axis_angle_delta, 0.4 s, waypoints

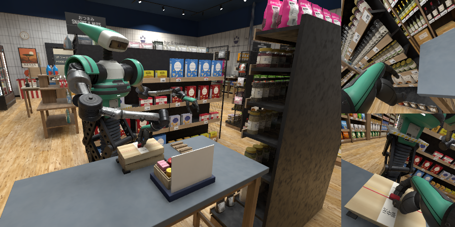R 347 -127 110, -23 -21 -95, -85 51 9, 11, tips 15 35 124, 23 61 125, 6 61 125, -10 43 56, -22 42 51. L 445 415 186, 35 0 -94, -94 2 -35, 27, tips 15 -18 125, 15 -76 126, 6 -43 74, -10 -40 66, -21 -39 59. Base. Camera 892 -828 518, -45 85 -26, 88 47 1

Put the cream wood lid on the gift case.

right position: -0.2 0.7 -0.3; rotation: -0.22 -0.94 0.28 0.2; gripper: 0.0; thumb: 0.2 2.0 -0.8; index: -0.2 -1.1 -0.4; middle: 0.0 -0.9 -0.4; ring: 0.0 0.0 0.0; little: 0.1 0.0 0.0
left position: 0.0 0.0 0.0; gripper: 2.7; thumb: 0.0 0.0 0.0; index: 0.0 0.0 0.0; middle: 0.0 0.0 0.0; ring: 0.0 0.0 0.0; little: 0.0 0.0 0.0
base: 0.0 0.0 0.0
